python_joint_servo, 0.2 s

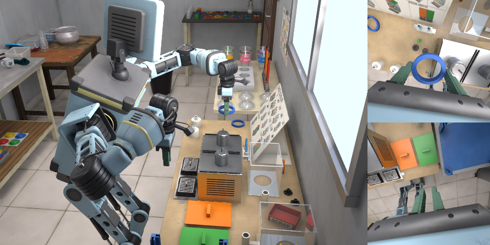R joints 134 72 -81 129 115 -108 62, 334 -321 382, 0 0 -100, 0 -100 0, 17. L joints 124 46 -95 96 98 -92 50, 522 252 290, 1 0 -100, 0 -100 0, 79. Torso joints 438. Base. Camera 545 -1314 1109, -13 86 -50, 99 13 -3
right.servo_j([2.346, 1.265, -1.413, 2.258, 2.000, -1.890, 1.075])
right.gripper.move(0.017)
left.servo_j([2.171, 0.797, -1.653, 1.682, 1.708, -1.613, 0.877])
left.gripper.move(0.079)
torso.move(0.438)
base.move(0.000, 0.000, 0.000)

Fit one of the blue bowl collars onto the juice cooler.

right.servo_j([2.345, 1.266, -1.413, 2.257, 1.999, -1.889, 1.073])
left.servo_j([2.190, 0.699, -1.620, 1.676, 1.742, -1.640, 0.974])
left.gripper.move(0.069)
